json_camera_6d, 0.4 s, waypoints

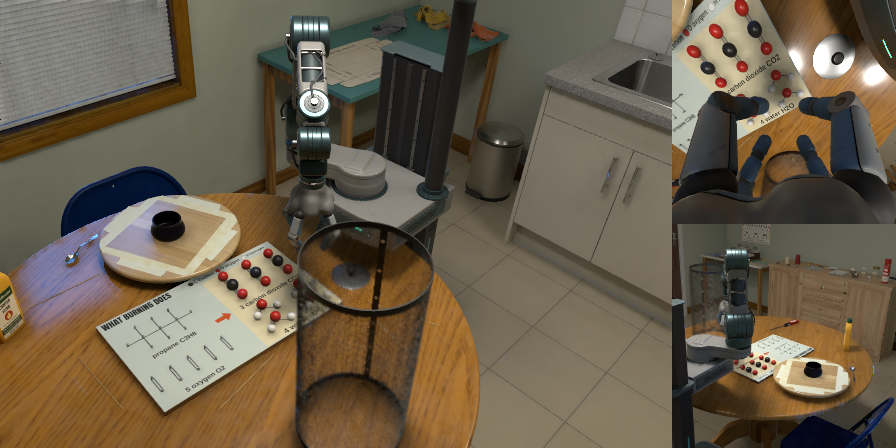R -62 34 1484, -5 80 60, 83 37 -42, 60, tips 0 -40 157, 39 0 158, 0 39 157, -40 0 158. Base. Camera 1135, 5 -80 -60
{"arm": {"position": [-0.062, 0.034, 1.484], "rotation": [0.560, -0.473, 0.680, 0.827, 0.372, -0.422], "gripper": 0.060, "thumb": [0.000, -0.040, 0.157], "index": [0.039, 0.000, 0.158], "middle": [0.000, 0.039, 0.157], "ring": [-0.040, 0.000, 0.158]}, "base": [0.000, 0.000, 0.000]}

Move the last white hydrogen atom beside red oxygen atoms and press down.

{"arm": {"position": [-0.055, 0.026, 1.481], "rotation": [0.553, -0.486, 0.676, 0.832, 0.367, -0.417], "gripper": 0.060, "thumb": [0.000, -0.040, 0.157], "index": [0.040, 0.000, 0.157], "middle": [0.000, 0.040, 0.157], "ring": [-0.040, 0.000, 0.158]}, "base": [0.000, 0.000, 0.000]}
